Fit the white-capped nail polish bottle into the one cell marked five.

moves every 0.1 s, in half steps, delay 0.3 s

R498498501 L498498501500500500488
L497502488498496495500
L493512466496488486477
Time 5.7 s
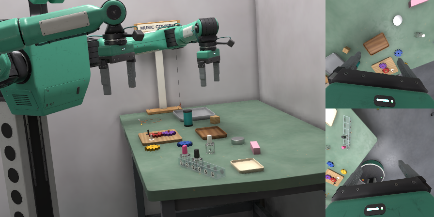C511 R467553597501600500449500414110e375512586 L543574728500600500449500414110e513530815

L488522440495482478500
L485532414492478473488
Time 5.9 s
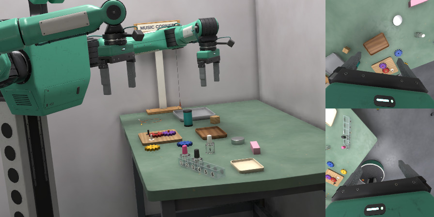C511 R467553597501600500449500414110e375512586 L543574728501600500450500414099e513530815

L482536403491476471500
L480538397491476471488
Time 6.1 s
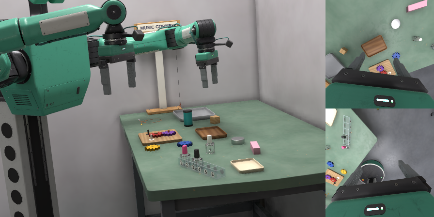C511 R467553597500600500449500414110e375512586 L542576723507600499454502411086e513531814

L480536399491476471500
R496498502 L480538399490476469487
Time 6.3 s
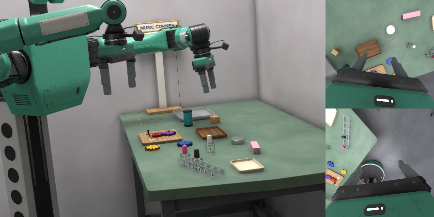C511 R467553597500600500449500414110e375512586 L541580713517598497463504407074e515532808

L481540401489476470500
L483542405489476472496
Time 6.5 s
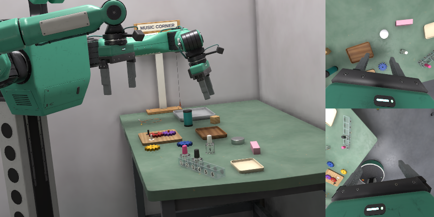C511 R467554597500600500449500414110e375512586 L539584702528596497471505404062e516533799

L487546418492478473500
L488552435493480475500
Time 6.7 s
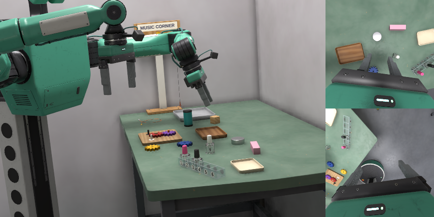C511 R467554597500600500449500414110e375512586 L538588691539592496481504402049e517534789

L492546458494486481500
L495534478
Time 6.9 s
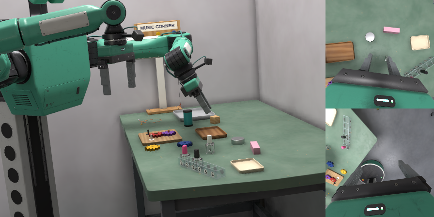C511 R467554597501600500449500414110e375512586 L536593681548588497490502401045e516537778

L498520490499498498500
L498512496
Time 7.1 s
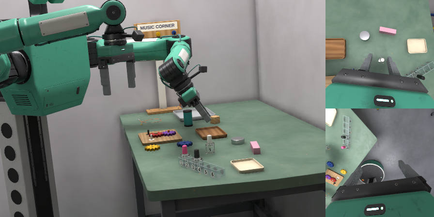C511 R467554596501600500449500414110e374512586 L535599675556583499497501400045e515540768

L499506498
hold
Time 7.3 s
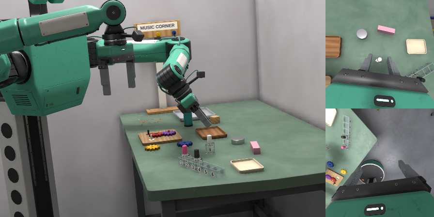C511 R467554596501600500449500414110e374512586 L535602673557582499498500400045e514542764

L499498503
hold
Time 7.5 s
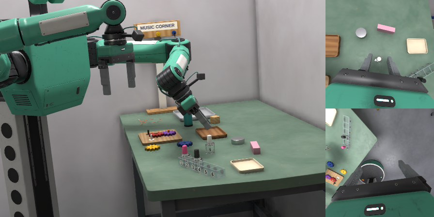C511 R467554597501600500449500414110e374512586 L535603672557582500499500400045e514543763

hold
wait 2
L500496504
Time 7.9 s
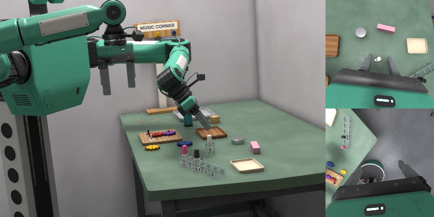C511 R467554597501600500449500414110e374512586 L535604672557582499499500400045e514543763

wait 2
L499500503
L503516501
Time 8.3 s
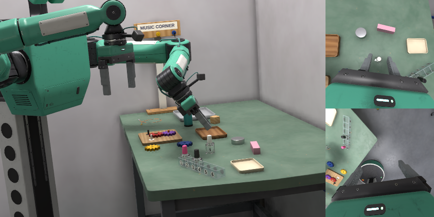C511 R467554597501600500449500414110e374512586 L535603672557582500499500400045e514543763

L505536502500500500497
L505548502
L501548502497500499494
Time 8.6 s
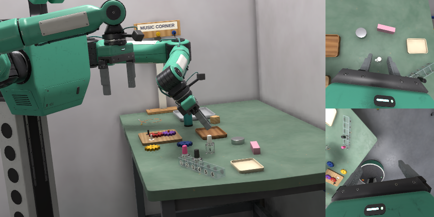C511 R467554597501600500449500414110e374512586 L535603672557582499499500400045e514543763

L499536503
L499524503
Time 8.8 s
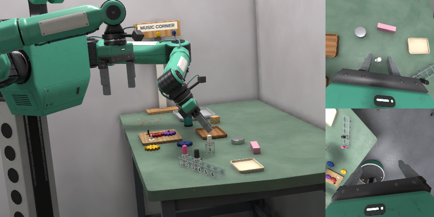C511 R466554597501600500449500414110e374512586 L535607672557582500499501400042e514545763

L499510503
hold
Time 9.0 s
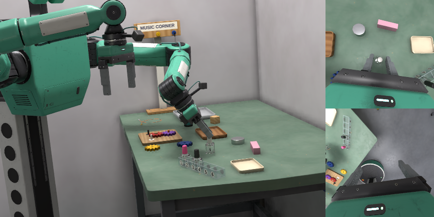C511 R467554597501600500449500414110e374512586 L536613672557582499499500400036e513548763

hold
L499498503500502500464
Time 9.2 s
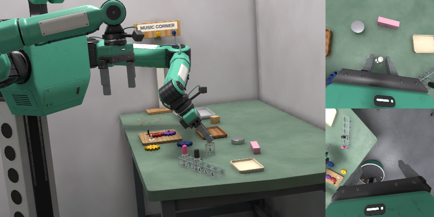C511 R467554597501600500449500414110e374512586 L536616672558582499499500400036e513549762

hold
L501498502500500500500
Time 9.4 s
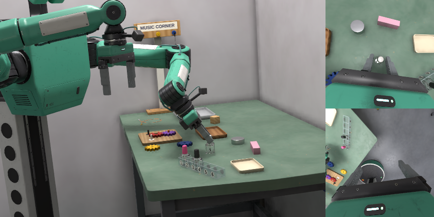C511 R467554597501600500449500414110e374512586 L536616672558582499499500400036e513549762

hold
hold
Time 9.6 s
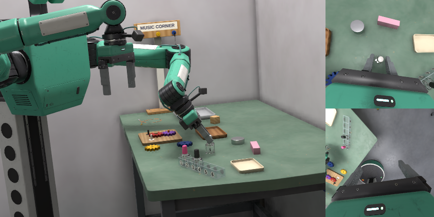C511 R467554597501600500449500414110e374512586 L536616672558582499498500400024e513549763

hold
L498466501
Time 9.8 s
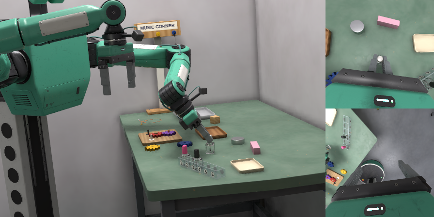C511 R467554597501600500449500414110e374512586 L536616672558582499498500400016e513549763

L497434499
L499424498
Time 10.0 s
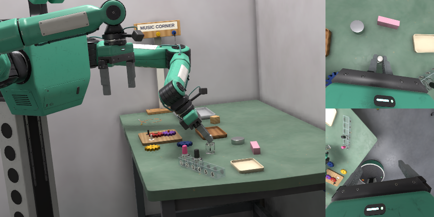C511 R467554597501600500449500414110e374512586 L536616672558582499498500400016e513549762

L499436498
L498462501
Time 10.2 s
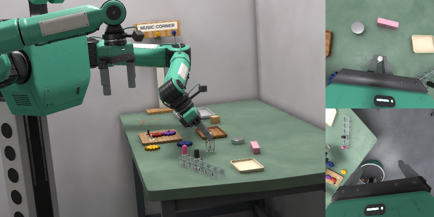C511 R467554597500600500449500414110e374512586 L536612672558582499498500400016e513548763

hold
hold
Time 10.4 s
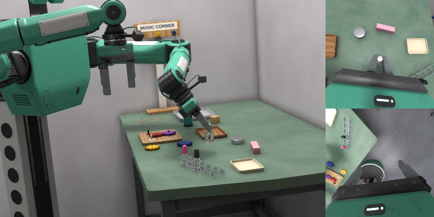C511 R466554597501600500449500414110e374512586 L536604671558582499498500400016e514544763

hold
hold
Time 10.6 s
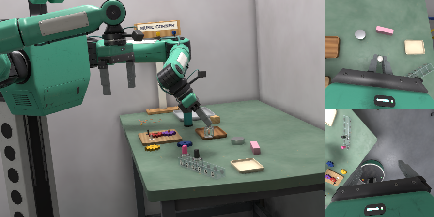C511 R466554597501600500449500414110e374512586 L536601671558582499498500400016e514541763

L498482486500508500500
L497466464500518500500
L494452439500524500500
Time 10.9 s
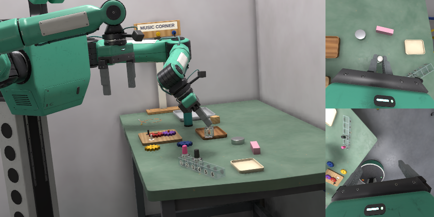C511 R467554597501600500449500414110e374512586 L536601671558582499498500400016e514541763

L492452420500528500500
L487468405498530501500
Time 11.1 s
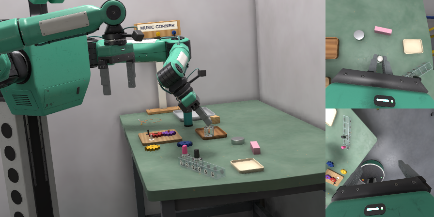C511 R467554597501600500449500414110e374512586 L536599669557582497494500400016e514541762

L489488398497530499500
L490498395499532498500
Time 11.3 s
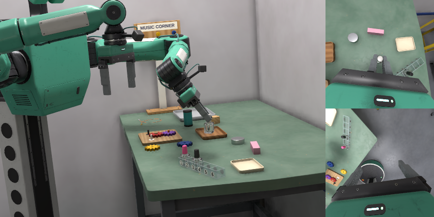C511 R467554597501600500449500414110e374512586 L535594661557582491485500401016e513538759

L487502394499532498500
L486506397497530499500
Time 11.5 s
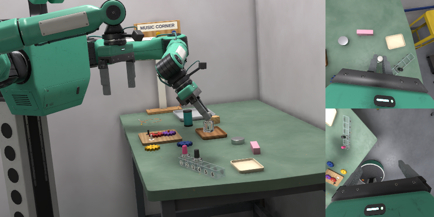C511 R466554597501600500449500414110e374512586 L534592651555582485474500403016e511537753

L487514398497530499500
L489526413497528499500
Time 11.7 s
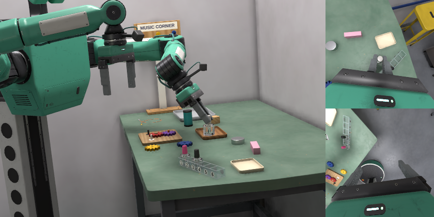C511 R467554596501600500449500414110e374512586 L533592639553582479463501407016e507537745

L491538432498526501500
L494546459498520501500
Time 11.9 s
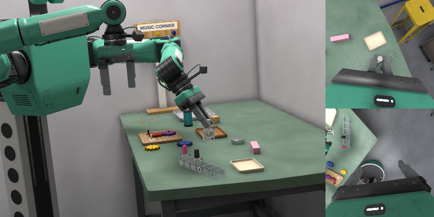C511 R467554596501600500449500414110e375512586 L532593627551582473453500412016e503539737

L497546479499514498500
L498534495499508498500
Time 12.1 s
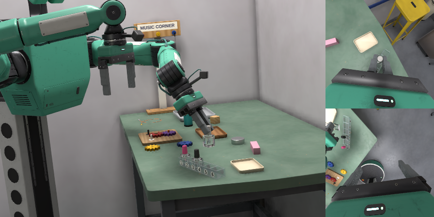C511 R466554596501600500449500414110e375512586 L531596618547582468444500417016e498541730

L498522501
L500512504
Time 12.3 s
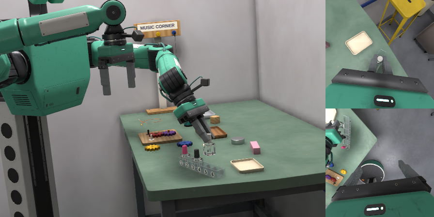C511 R467554596501600500449500414110e375512586 L531602614545582465439500421016e495544726

L499508503
hold
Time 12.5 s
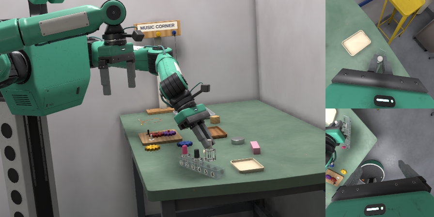C511 R467554597501600500449500414110e375512586 L531605613545582464437500422016e495547725

L497500503
hold
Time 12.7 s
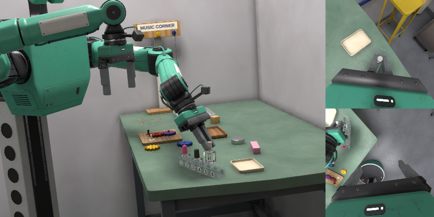C511 R467554597501600500449500414110e375512586 L531606613545582464437500422016e495548725

hold
hold
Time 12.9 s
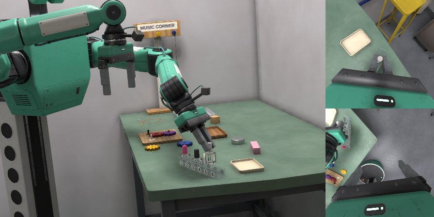C511 R466554596501600500449500414110e375512586 L531607613545582464437500422016e494548725

L499500503502500499500
L497502503504502500500
L497504503504502500500
L500504504
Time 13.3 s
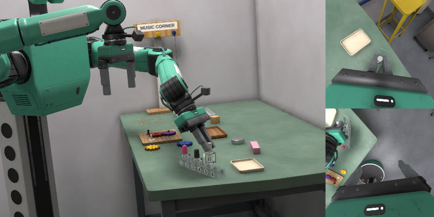C511 R467554597501600500449500414110e375512586 L531607613545582464437500422016e494548725

L500506504
L500506504
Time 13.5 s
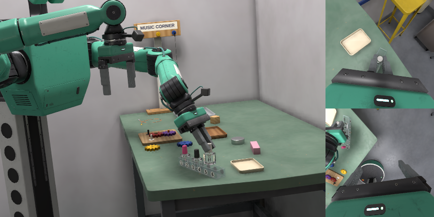C511 R467554597501600500449500414110e375512586 L530608613544582465436501423016e494548724

L499506503
L497504503
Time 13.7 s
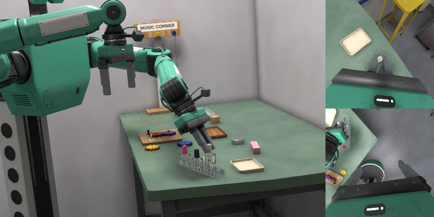C511 R467554597501600500449500414110e375512586 L530608614544583466436502423016e493549724

hold
L500498504
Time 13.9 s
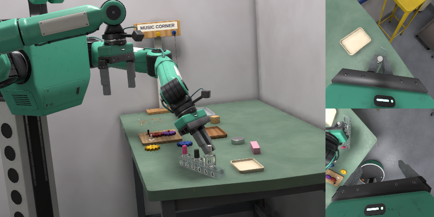C511 R467554597501600500449500414110e375512586 L531609614544583466436502423016e493549724

hold
hold
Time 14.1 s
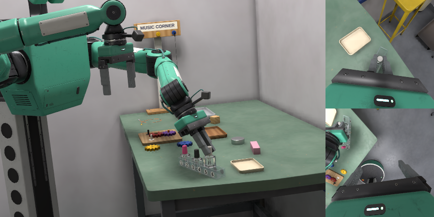C511 R467554597501600500449500414110e375512586 L530610614544583466436502423016e493550724

L499506503
L499514503
L497518503
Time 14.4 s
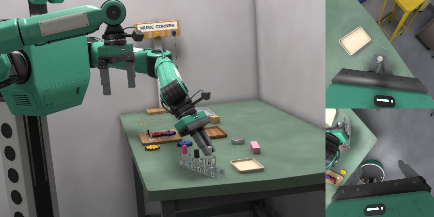C511 R467554597501600500449500414110e375512586 L530610614544583466436502423016e493550724

L499518503
L499514503
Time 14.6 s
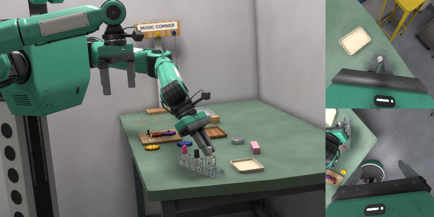C511 R467554597501600500449500414110e375512586 L530611614544583466436502423016e493550724

L499508503
L497502503500500500500
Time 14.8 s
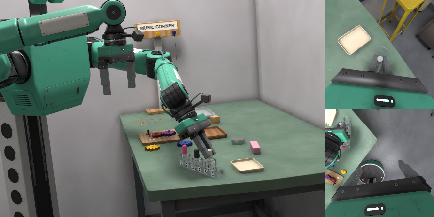C511 R467554597501600500449500414110e375512586 L530613614544583466436502423016e493551724

hold
hold
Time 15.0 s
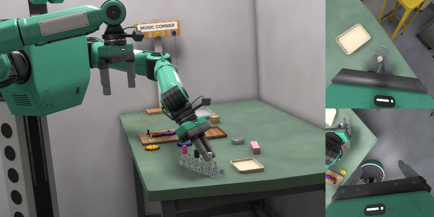C511 R467554597501600500449500414110e375512586 L530615614544583466436502423016e492552723

hold
L499500503501500502518
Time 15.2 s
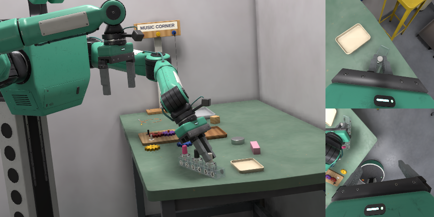C511 R466553597501600500449500414110e375512586 L530615614545583466436502423016e492552723

hold
hold
hold
